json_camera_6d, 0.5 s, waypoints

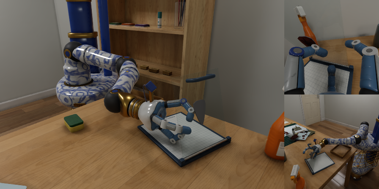R 124 82 510, 83 24 -51, -44 84 -32, 40, tips 0 -19 127, 39 23 147, -16 9 108. Camera 362, -1 -92 -39
{"arm": {"position": [0.124, 0.082, 0.510], "rotation": [-0.349, -0.487, -0.800, -0.442, 0.839, -0.318], "gripper": 0.040, "thumb": [0.000, -0.019, 0.127], "index": [0.039, 0.023, 0.147], "middle": [-0.016, 0.009, 0.108]}}

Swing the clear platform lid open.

{"arm": {"position": [0.120, 0.074, 0.509], "rotation": [-0.320, -0.545, -0.775, -0.457, 0.805, -0.378], "gripper": 0.046, "thumb": [0.000, -0.032, 0.135], "index": [0.039, 0.023, 0.147], "middle": [-0.016, 0.010, 0.109]}}
